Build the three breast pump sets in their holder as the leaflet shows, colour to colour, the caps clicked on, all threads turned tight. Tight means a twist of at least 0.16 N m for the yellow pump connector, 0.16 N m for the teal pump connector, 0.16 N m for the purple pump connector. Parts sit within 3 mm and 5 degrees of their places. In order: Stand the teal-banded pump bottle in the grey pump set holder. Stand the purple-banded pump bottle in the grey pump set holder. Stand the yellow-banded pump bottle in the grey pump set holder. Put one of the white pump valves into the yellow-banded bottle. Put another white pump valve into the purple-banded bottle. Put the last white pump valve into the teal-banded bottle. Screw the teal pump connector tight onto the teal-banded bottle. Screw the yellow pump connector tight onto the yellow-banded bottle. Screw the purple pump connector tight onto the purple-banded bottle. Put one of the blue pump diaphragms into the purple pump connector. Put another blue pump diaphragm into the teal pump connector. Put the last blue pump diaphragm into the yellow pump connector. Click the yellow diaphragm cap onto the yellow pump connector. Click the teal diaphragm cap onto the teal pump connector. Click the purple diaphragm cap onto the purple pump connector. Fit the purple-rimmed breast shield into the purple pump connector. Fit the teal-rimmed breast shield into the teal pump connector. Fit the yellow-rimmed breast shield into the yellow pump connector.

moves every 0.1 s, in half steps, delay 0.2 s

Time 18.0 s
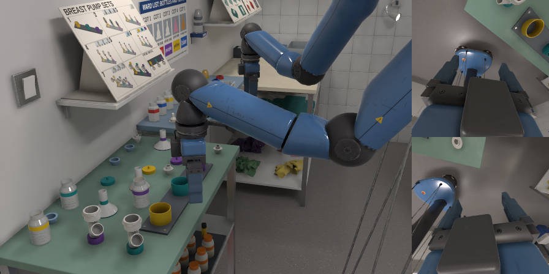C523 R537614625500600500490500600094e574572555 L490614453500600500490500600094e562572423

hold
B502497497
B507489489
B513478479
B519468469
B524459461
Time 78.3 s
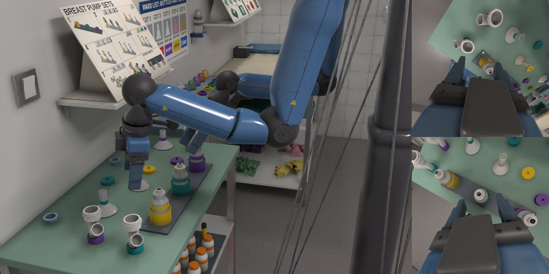C523 R481628539442577472464507593072e592587577 L451618473483598512465482592067e537584472

R505536505488486529500 L499530486498448488500
R505536503491488524500 L499528488498452488500
R505534503492488522500 L499530488496450489500
R505532503492490520500 L499534488495444487500
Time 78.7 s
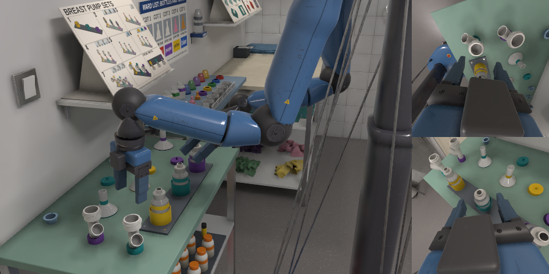C523 R482636539428553454448504586072e601586578 L451627469492600505423490564067e534584472

R503520503495494515500 L500538492496456491500
R500508502 L499536494497480497500
L500524498
hold
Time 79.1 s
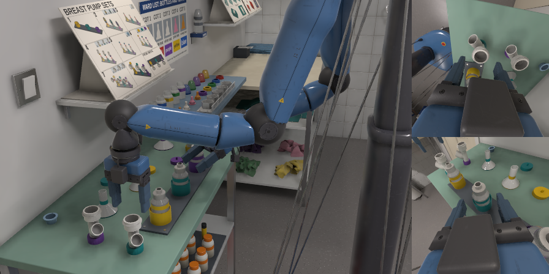C523 R483642540425540447442500582072e600586577 L451635467500600500405500531067e530583472

hold
hold
hold
L500516500
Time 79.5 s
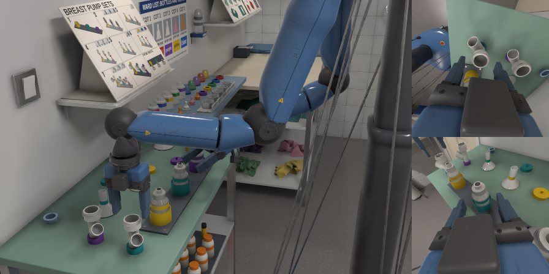C523 R483643540425539447442499582072e600586577 L451638466500600500404500529067e530583472

L500534500500500500460
L500536500500500500460
L500528500500500500460
L500516500500500500460
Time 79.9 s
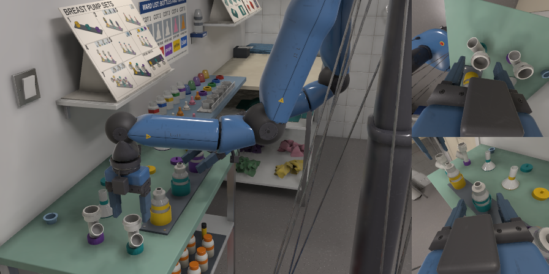C523 R483643540425539447442500582072e600586577 L451641467500600500404500529067e530583472

L500506500500500500460
L500504500500500500490
L500504500500500500490
L500504500500500500490
